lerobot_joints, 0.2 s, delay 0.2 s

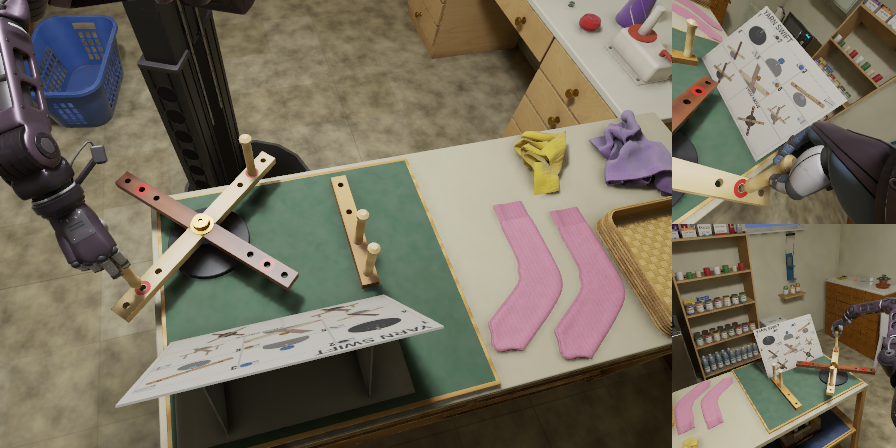R joints 57 131 -94 78 139 -34 -31, 98 -698 1044, 0 0 -100, 75 -67 0, 10, tips 13 28 104, 19 50 105, 4 52 105, -8 35 47, -18 35 43. Torso joints 701. Base. Camera 471 -931 1678, -6 51 -86, 98 19 4
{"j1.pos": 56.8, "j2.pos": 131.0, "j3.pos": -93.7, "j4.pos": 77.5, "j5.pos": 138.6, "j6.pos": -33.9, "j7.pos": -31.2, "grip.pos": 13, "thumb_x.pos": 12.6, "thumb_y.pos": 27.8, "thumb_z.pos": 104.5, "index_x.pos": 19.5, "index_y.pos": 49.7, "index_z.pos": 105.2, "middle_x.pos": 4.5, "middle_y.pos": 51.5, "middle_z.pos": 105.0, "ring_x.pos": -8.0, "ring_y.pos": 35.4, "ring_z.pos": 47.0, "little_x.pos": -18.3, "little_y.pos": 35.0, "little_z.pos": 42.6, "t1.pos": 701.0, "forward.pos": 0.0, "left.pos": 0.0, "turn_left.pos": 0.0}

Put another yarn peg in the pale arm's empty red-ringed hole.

{"j1.pos": 56.8, "j2.pos": 131.0, "j3.pos": -94.3, "j4.pos": 78.5, "j5.pos": 138.3, "j6.pos": -32.8, "j7.pos": -30.8, "grip.pos": 0, "thumb_x.pos": 13.7, "thumb_y.pos": 39.1, "thumb_z.pos": 101.2, "index_x.pos": 18.3, "index_y.pos": 43.6, "index_z.pos": 103.2, "middle_x.pos": 5.0, "middle_y.pos": 45.9, "middle_z.pos": 102.6, "ring_x.pos": -8.1, "ring_y.pos": 35.6, "ring_z.pos": 46.9, "little_x.pos": -18.1, "little_y.pos": 35.0, "little_z.pos": 42.5, "t1.pos": 701.0, "forward.pos": -0.1, "left.pos": 0.1, "turn_left.pos": 0.0}
